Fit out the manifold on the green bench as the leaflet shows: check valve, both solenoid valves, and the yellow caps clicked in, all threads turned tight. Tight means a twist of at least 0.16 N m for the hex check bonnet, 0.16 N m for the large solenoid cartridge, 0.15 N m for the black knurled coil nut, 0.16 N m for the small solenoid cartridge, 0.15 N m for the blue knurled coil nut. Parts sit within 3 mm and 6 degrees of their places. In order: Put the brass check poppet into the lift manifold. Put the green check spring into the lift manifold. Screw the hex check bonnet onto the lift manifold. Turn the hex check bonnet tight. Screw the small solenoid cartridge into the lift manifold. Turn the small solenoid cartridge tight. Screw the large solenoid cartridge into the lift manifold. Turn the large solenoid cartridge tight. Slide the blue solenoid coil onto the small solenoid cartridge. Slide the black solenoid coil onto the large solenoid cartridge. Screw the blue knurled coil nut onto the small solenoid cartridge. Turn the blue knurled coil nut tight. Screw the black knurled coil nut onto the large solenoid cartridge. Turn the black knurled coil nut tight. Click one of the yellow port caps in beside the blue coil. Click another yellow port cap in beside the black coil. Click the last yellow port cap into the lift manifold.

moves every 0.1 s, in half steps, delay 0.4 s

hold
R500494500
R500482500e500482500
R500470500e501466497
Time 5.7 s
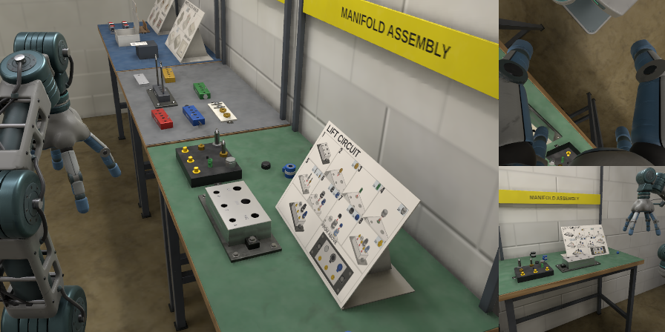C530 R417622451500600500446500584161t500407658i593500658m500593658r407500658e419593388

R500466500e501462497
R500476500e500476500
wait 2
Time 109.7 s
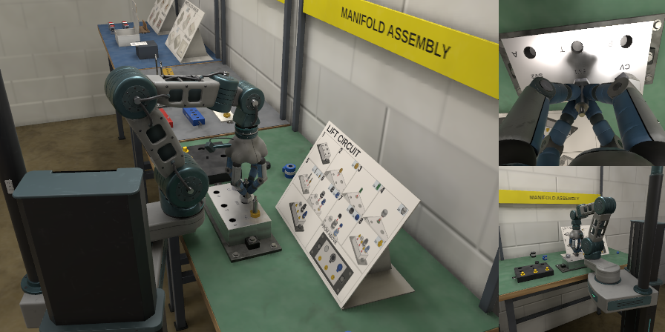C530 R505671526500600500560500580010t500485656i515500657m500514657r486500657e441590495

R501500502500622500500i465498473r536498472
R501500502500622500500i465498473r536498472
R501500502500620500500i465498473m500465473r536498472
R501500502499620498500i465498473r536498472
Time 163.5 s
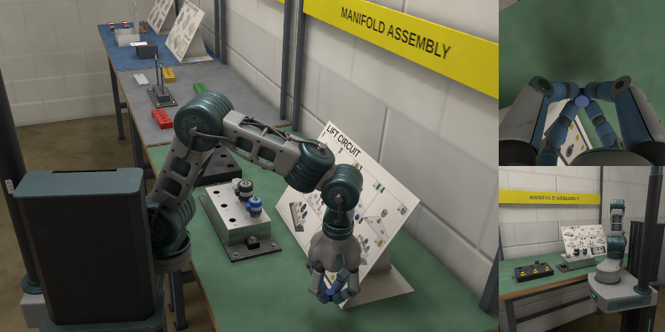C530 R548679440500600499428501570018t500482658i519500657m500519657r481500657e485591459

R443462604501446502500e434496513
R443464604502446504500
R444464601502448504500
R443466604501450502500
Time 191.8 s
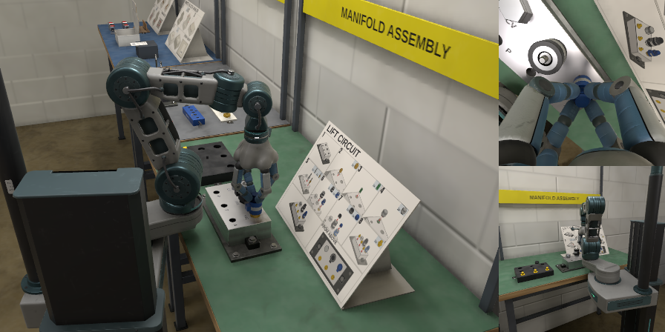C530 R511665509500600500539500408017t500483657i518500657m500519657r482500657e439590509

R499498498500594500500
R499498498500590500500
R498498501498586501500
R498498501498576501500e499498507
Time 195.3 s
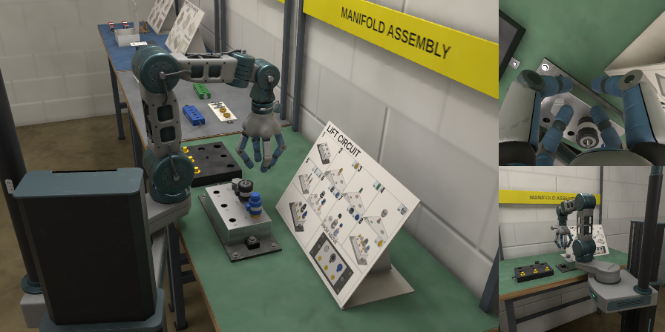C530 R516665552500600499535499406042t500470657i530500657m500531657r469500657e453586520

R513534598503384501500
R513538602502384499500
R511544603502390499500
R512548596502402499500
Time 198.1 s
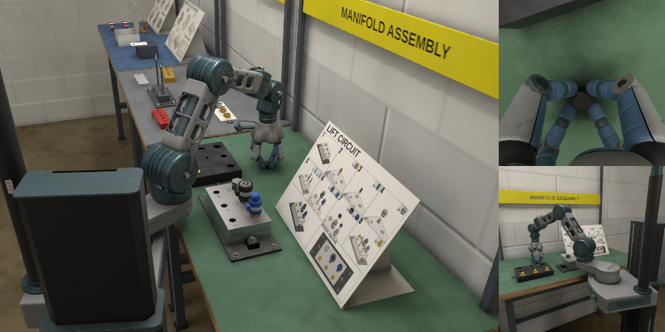C530 R522694603500600501565500576026t500479657i522500658m500524657r477500657e481600551

R488432432498422501500t500506497i489500495m500490495r510500495e485464426
R481440410498404501500t500508497i488500494m500488495r511500495
R477450396498394501500t500508496i486500493m500487494r513500494
R477458396498388501500
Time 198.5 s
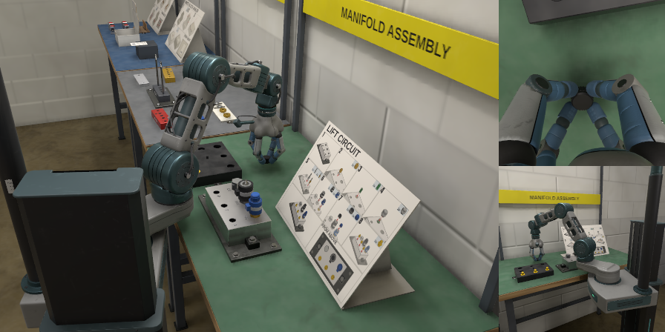C530 R521686600500600501550499586025t500479657i522500657m500524657r477500657e479597548

R477464399498386501500
R478466398498386501500i487500494
R478466398498386501500
R477464399498386501500
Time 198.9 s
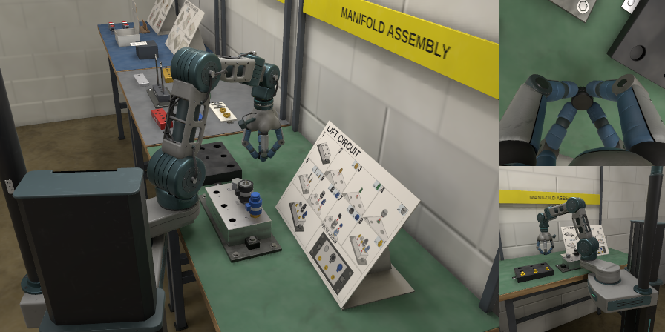C530 R517674582501600501483500599025t500480657i521500657m500523657r478500657e474589530

R477464396498386501500
R477462392498388501500
R476464390496394502500
R475468393496404502500e466510405
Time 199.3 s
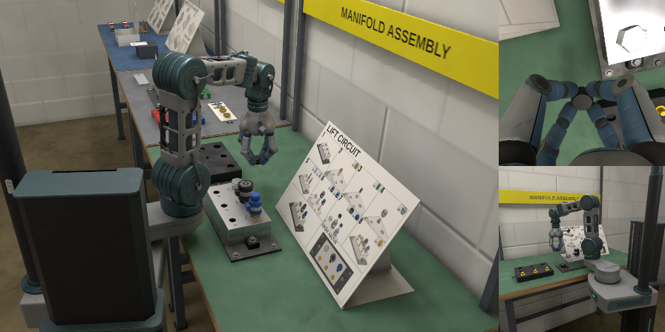C530 R512667561501600501416500554025t500480657i521500657m500523657r478500657e467586509

R480478409498426501500
R486492432498450501500
R491502462498472501500
R497504486
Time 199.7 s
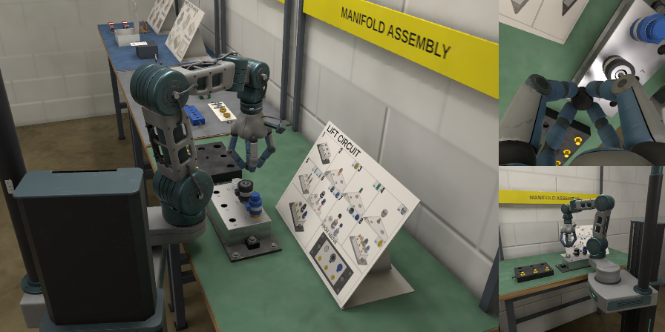C530 R507659539500600500402501479025t500480657i521500657m500523657r478500657e459587488

R500502496498498501500t500506498i489500495m500489496r511500496
Rt500505498i491500496m500491496r508500496
hold
R500500500t500507497i488500495m500489495r511500495
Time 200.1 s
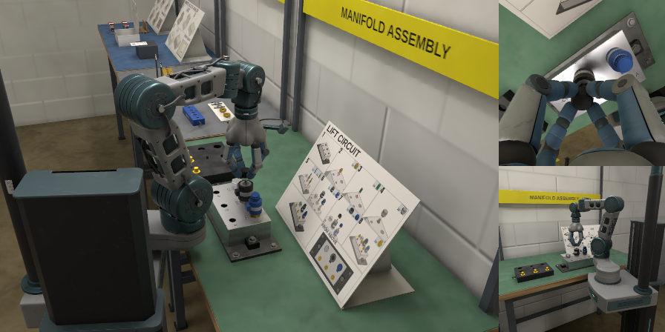C530 R505658527501600500414501449025t500480657i521500657m500523657r478500657e453588476

R502510499t500512495i481500490m500482491r518500491
R502520499t500514493i477500488m500478489r522500489
R500522500
R500518500
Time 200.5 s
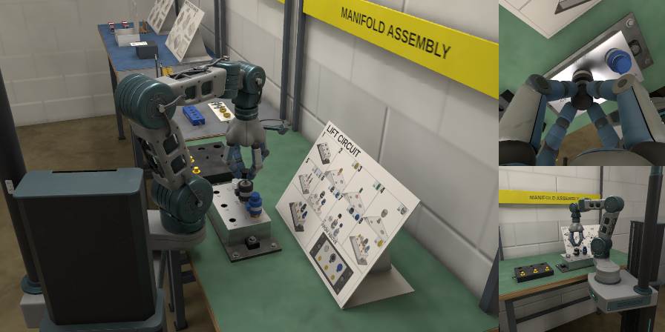C530 R505658526500600500414500448025t500479657i522500657m500524657r477500657e454588476

R500512500
hold
Rt500515492i475500485m500475486r524500486
Rt500517491i472500483m500472484r527500484
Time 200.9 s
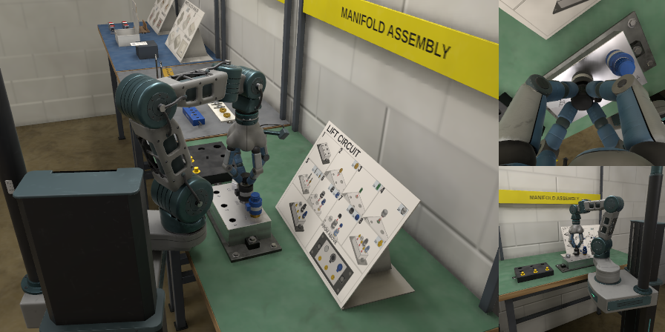C530 R505662526500600500414500449024t500480657i521500657m500523657r478500657e454588476

Rt500519490i469500481m500470482r530500482
R500502500500526500500
R500502500502574499500
R500502500502610499500
R500500500500624500500
R500500500500626500500
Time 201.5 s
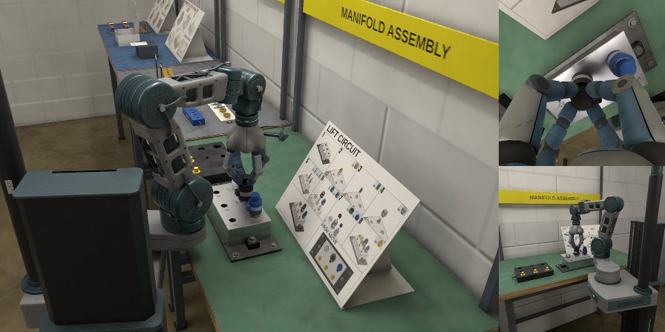C530 R505663526500600499414500449024t500480656i521500657m500523656r478500656e454588476

R500500500500624500500
R498500501500624500500
R498500501500624500500
R498500501499624498500
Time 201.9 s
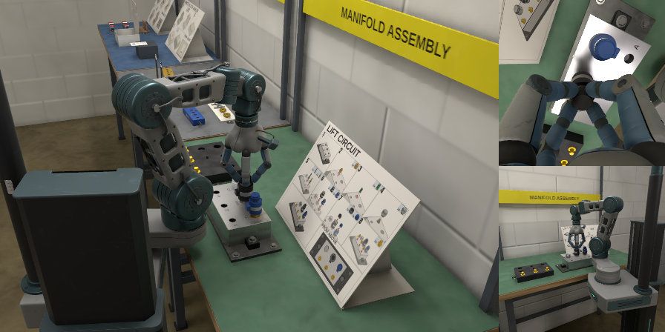C530 R505663526500600500401500513023t500480656i521500657m500523656r478500656e451589479

R498500501499624498500
R498500501500624500500
R498500501500622500500
R499500503500622500500e482502533
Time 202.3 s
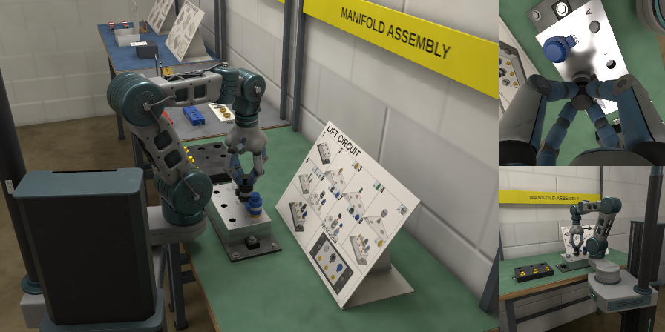C530 R504663526500600500449500586023t500480656i521500657m500523656r478500656e446590484

R499500503500622500500
R499498503500624500500
R499500503500624500500
R499500503500622500500
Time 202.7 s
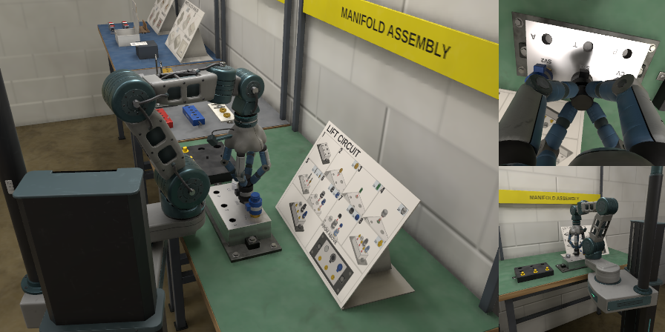C530 R504663526500600500536500593023t500480656i521500657m500523656r478500656e441591491

R499498503498622501500
R501500502498624501500
R501500502499624498500
R501498502499624498500e491494534
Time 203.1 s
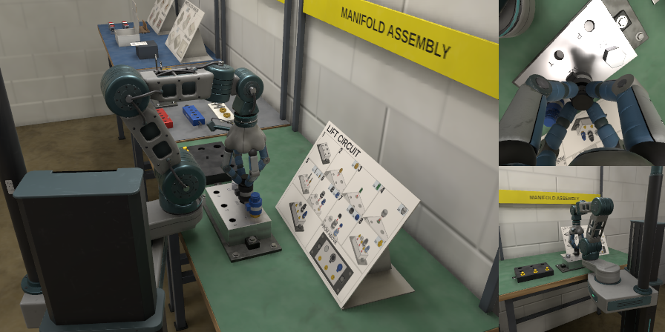C530 R504663526500600500595500530023t500480656i521500657m500523656r478500656e437592500

R501500502500622500500
R501500502500622500500
R501498502500624500500
R501500502500624500500
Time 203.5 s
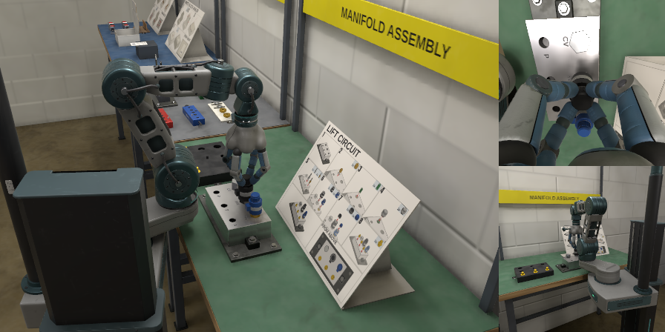C530 R504663526500600500583500444023t500480656i521500657m500523656r478500656e434591509

R502500499500622500500
R500500500500624500500t500510495i484500492m500484492r516500492e499496519
R500500500500624500500t500501500i501500500m500501500r499500500
R500500500500596500500t500498500i502500500m500502500r498500500
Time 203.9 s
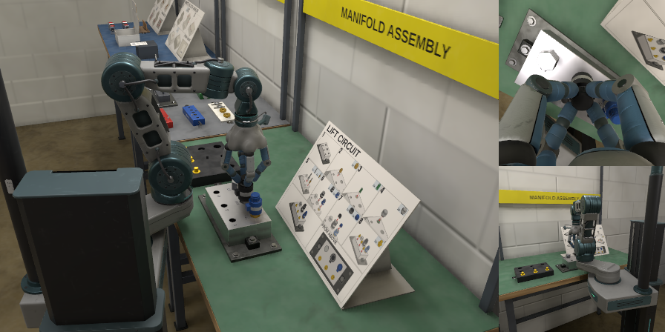C530 R505663526500600500508500400023t500480656i521500657m500523656r478500656e434589517

R500500500500550500500t500496500i504500500m500504500r496500500
R500500500t500496500i504500500m500504500r496500500
Rt500497500
Rt500496500i503500500m500501500
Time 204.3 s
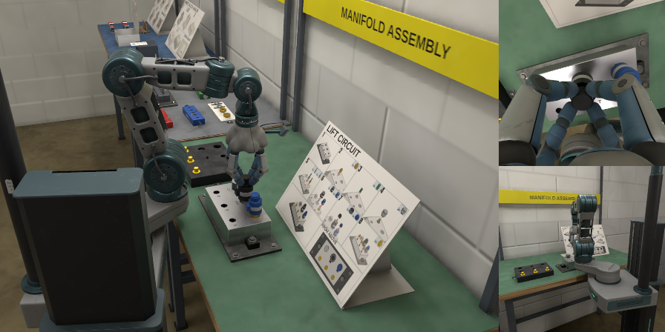C530 R505663526500600500427500431025t500480657i521500657m500523656r477500657e433588522

R500500500500490500500i502500500r499500500
R500500500500450500500t500497500i502500500m500500501r499500500
R500500500500406500500t500498501
R500500500500382500500m500501501r499500501
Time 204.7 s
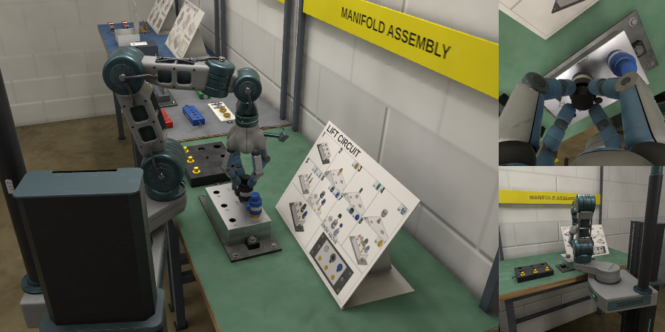C530 R505663526500600500414500449034t500475657i526500657m500528657r473500657e433588523

R500500500500376500500e500508470
R500500500500376500500
R499498498500376500500
R500500500500376500500
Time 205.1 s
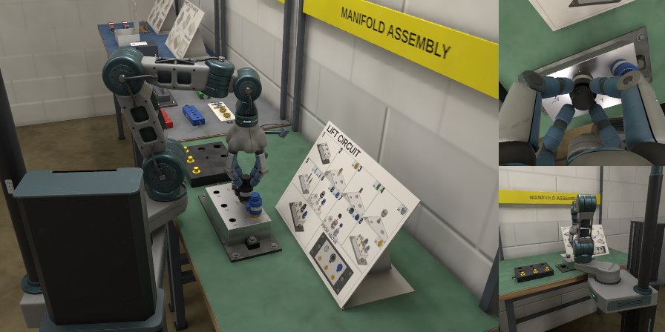C530 R505663526500600500436500423038t500472657i528500657m500528657r472500657e433588521

R500500500500376500500
R500500500501376502500e510504460
R500500500501378502500
R499500498500378500500
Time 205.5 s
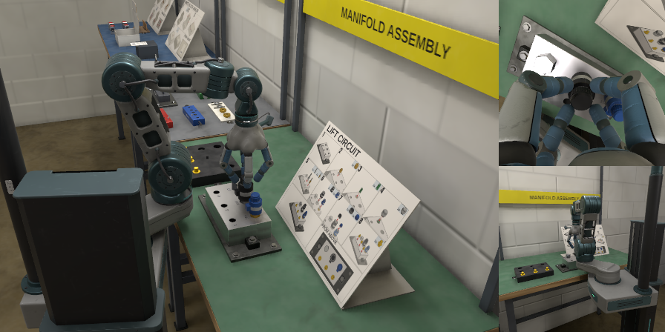C530 R505663526500600500521500402039t500471658i529500657m500529658r471500658e434590515

R500498500500376500500
R500498500500376500500
R502500499500378500500
R500500500500378500500
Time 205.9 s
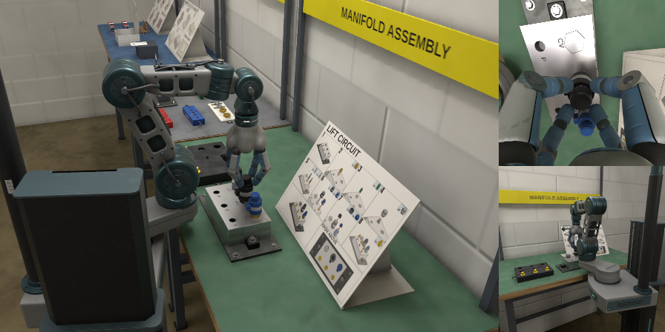C530 R505663526500600500590500456039t500471658i529500657m500529658r471500658e435591507

R498500501498376501500e522498454
R500500500498376501500
R500500500500378500500
R500500500500378500500
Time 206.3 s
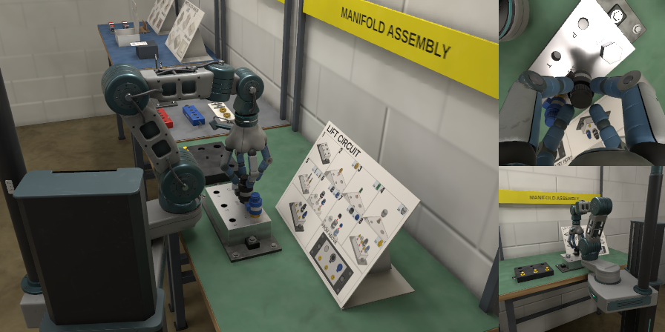C530 R505662526500600500591500542039t500471658i529500657m500529658r471500658e438591499

R500498500500376500500
R500498500500376500500
R500500500500378500500
R500500500500378500500
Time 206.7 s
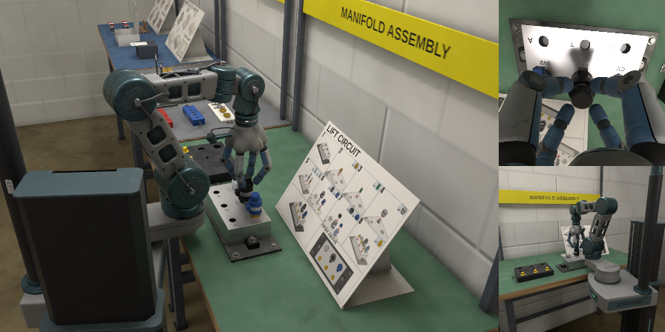C530 R505663526500600500523500597039t500471658i529500657m500529658r471500658e442591490

R500500500500376500500
R499500498500376500500
R499500498500378500500t500506500i496500500m500494500r506500500
R500498500500378500500
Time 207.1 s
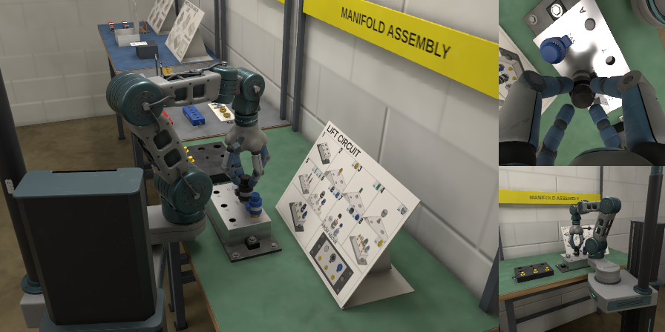C530 R505662526501600500439500579039t500471658i529500657m500529658r471500658e447590483

R500500500500384500500t500506500i496500501m500494500r506500500
R500500500500426500500t500506500i496500501m500494500r506500500
R500500500500472500500t500506500i495500500m500499500r506500500
Rt500501499i494500499r501500499
